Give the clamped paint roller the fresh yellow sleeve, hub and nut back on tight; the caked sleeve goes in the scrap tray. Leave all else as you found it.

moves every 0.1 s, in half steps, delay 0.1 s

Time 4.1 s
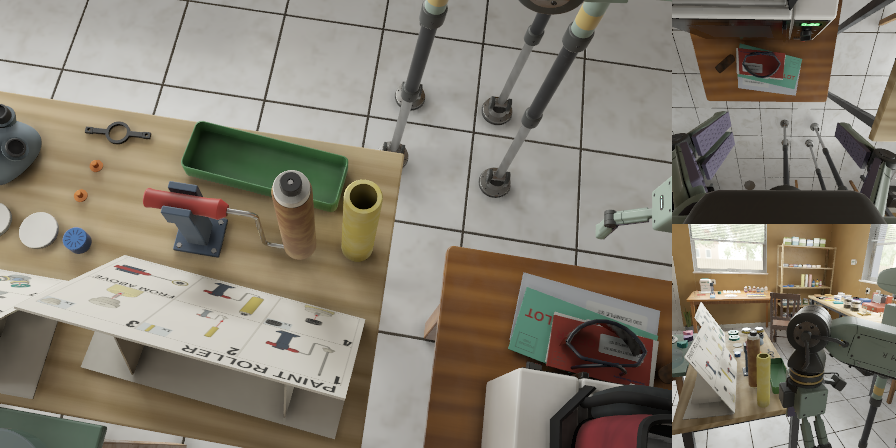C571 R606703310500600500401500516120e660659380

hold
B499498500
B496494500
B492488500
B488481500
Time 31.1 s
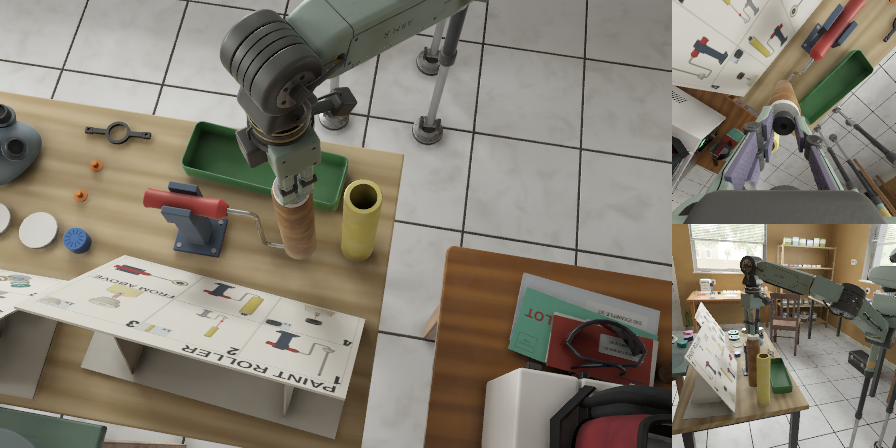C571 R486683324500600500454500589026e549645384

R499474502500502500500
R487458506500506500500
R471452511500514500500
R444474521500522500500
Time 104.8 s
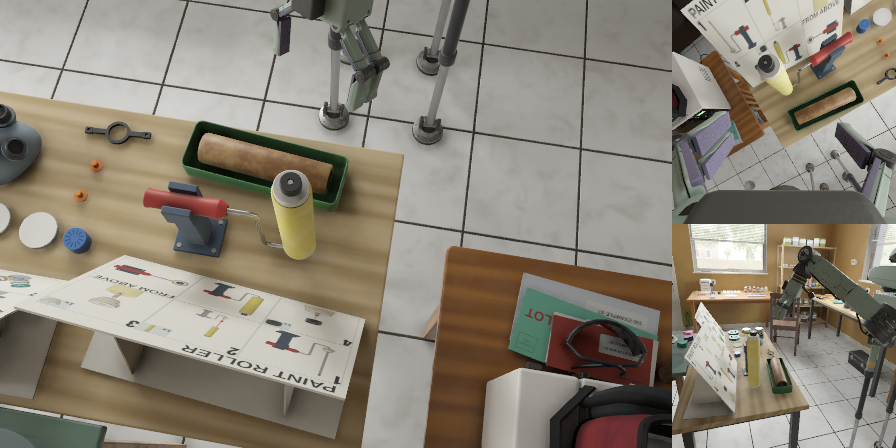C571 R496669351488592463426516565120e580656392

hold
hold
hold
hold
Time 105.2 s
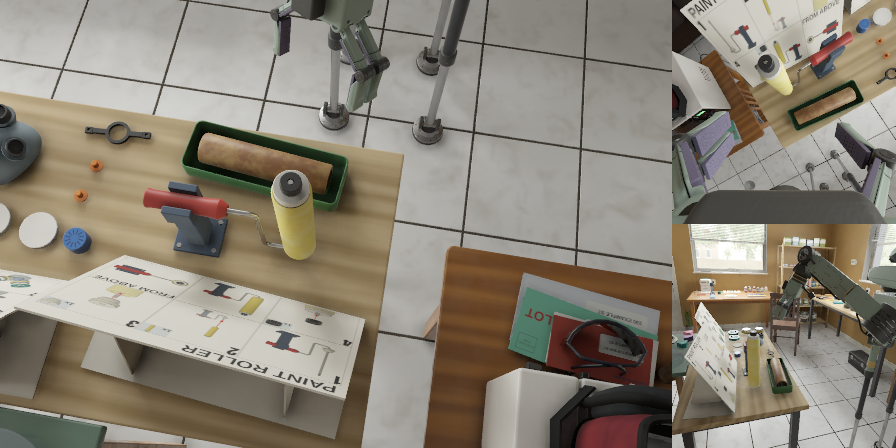C571 R496669351488592463426516565120e580656392

done
